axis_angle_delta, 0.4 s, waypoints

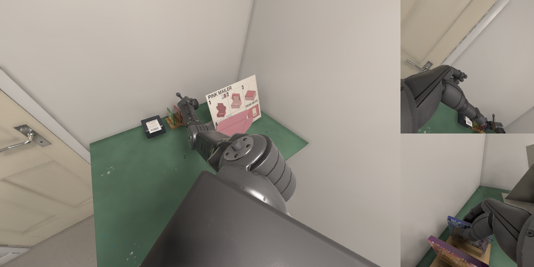R 562 -695 91, 58 -28 -77, -38 -92 5, 6, tips 13 27 105, 18 45 105, 3 44 106, -11 43 103, -24 44 92. L 586 61 416, -15 -99 -3, -99 16 -5, 81, tips 13 10 103, 18 -89 104, 3 -89 105, -11 -90 102, -24 -88 86. Base. Head -58 47. Camera 96 -69 649, 35 -58 -74, -85 -52 0

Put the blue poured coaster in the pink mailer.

right position: 0.0 0.0 1.9; gripper: 0.0; thumb: 0.2 2.1 -0.8; index: -0.1 -1.2 -0.4; middle: 0.0 -0.3 -0.3; ring: 0.1 -0.7 -0.2; little: 0.1 -0.4 0.0
left position: 0.0 0.0 0.0; rotation: -0.86 -0.49 -0.11 0.1
base: 0.0 0.0 0.0
